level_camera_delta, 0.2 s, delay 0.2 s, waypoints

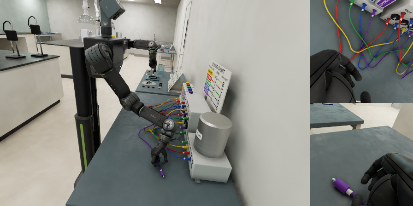R 81 604 595, 22 89 -39, -87 0 -49, 11, tips 15 23 90, 14 56 92, 6 37 62, -9 34 55, -18 32 50. L -5 262 1310, -31 32 -90, -44 -88 -16, 11, tips 14 -23 91, 14 -56 92, 6 -37 62, -9 -33 55, -18 -33 50. Base. Camera 628, 4 41 91, 100 -9 0

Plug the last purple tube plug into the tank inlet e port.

R505513489500513500501t500499500i500500500m500500500r500500500l500500500 L500500500500500500501t500500500i500500500m500501500r500500500l500500500 B500500500
